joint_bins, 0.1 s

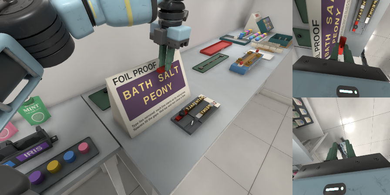R joints 117 82 -59 127 107 -110 78, 361 -383 984, 0 2 -100, -49 -87 -1, 26. L joints 142 14 -94 58 106 -102 16, 619 118 1037, -1 1 -100, -48 -88 -1, 16. Torso joints 333. Base. Head 21 40. Camera 217 30 1243, 71 27 -65, 36 -93 0

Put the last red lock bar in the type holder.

128 128 128 128 128 128 128 61 122 122 128 131 125 134 136 1 128 128 128 128 128 128
